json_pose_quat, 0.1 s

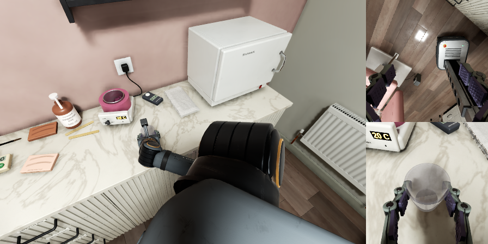R 433 -401 898, 56 -60 -57, -73 -68 0, 55. L 402 338 1171, 0 0 -100, 0 -100 0, 106. Camera 88 -69 1490, 31 -59 -74, -89 -46 0
{"right": {"position": [0.433, -0.401, 0.898], "rotation": [0.184, 0.814, -0.352, 0.423], "gripper": 0.055}, "left": {"position": [0.402, 0.338, 1.171], "rotation": [0.000, -1.000, 0.000, 0.001], "gripper": 0.106}}

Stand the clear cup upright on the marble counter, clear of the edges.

{"right": {"position": [0.433, -0.402, 0.890], "rotation": [0.185, 0.815, -0.352, 0.422], "gripper": 0.051}}
